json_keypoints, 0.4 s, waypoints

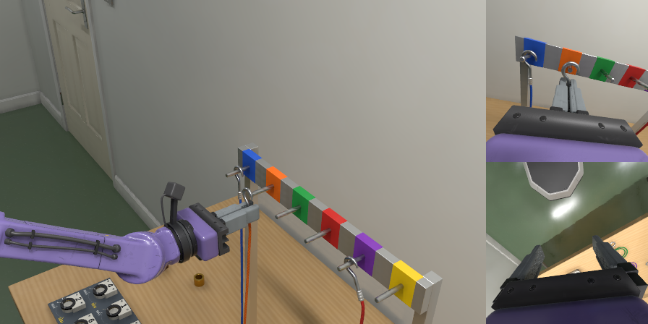R 355 51 242, 0 0 -100, 0 100 0, 94. L 736 509 548, 91 41 0, 41 -91 6, 7. Base. Camera 586 -276 1149, 15 84 -53, 98 -18 -1
{"right": {"points": [354.5, 50.8, 362.2, 354.7, -6.2, 242.2, 354.7, 107.8, 242.2]}, "left": {"points": [626.3, 459.5, 548.2, 741.2, 496.6, 548.9, 730.2, 521.0, 547.4]}, "base": [0.0, 0.0, 0.000]}

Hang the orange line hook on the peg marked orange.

{"right": {"points": [355.3, 51.2, 361.9, 355.3, -5.8, 241.9, 355.4, 108.2, 241.9]}, "left": {"points": [655.8, 472.7, 542.8, 769.4, 512.9, 543.4, 761.2, 531.1, 542.3]}}
